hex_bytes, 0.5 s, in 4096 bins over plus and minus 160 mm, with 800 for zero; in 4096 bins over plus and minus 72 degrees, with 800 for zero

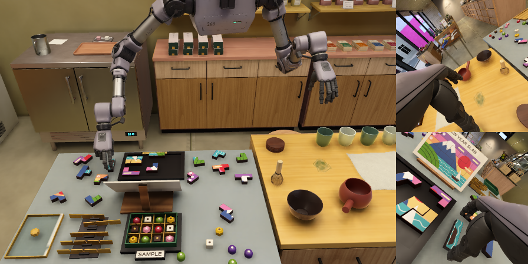R -403 911 1097, 0 100 -1, 8 -1 -100, 81, tips 14 -2 125, 25 94 125, 5 95 126, -11 40 66, -27 37 59. L 500 642 1195, 0 100 0, -20 0 98, 96, tips 15 12 123, 26 -105 124, 5 -106 125, -16 -106 122, -40 -102 103. Base. Camera 953, -1 57 82, 100 1 0

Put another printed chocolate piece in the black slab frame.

7FF80087780080080028B800800800800800800800800800800800800800800800800800800800800800000800800800800800800800800800800800800800800800800800800
